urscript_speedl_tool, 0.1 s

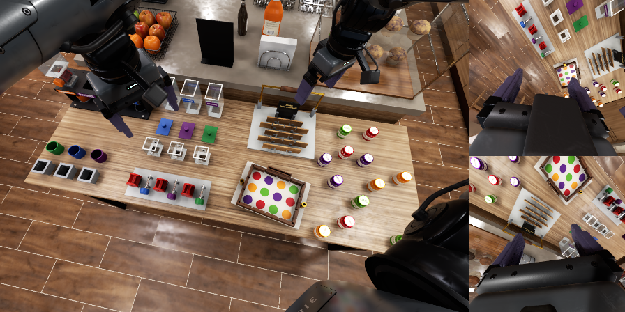R 207 431 375, -8 100 2, -83 -6 -56, 94. L -170 362 248, 0 100 0, 80 0 60, 94. Base. Camera 1605, 0 91 40, 100 0 0

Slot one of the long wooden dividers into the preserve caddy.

speedl(in_tool([-0.003, -0.132, 0.070, -0.14, -0.14, 0.11]), a=5) # right
rq_move(0) # right
speedl(in_tool([0.000, 0.000, 0.000, 0.00, 0.00, 0.00]), a=5) # left
rq_move(0) # left
set_base([0.000, 0.000, 0.00])
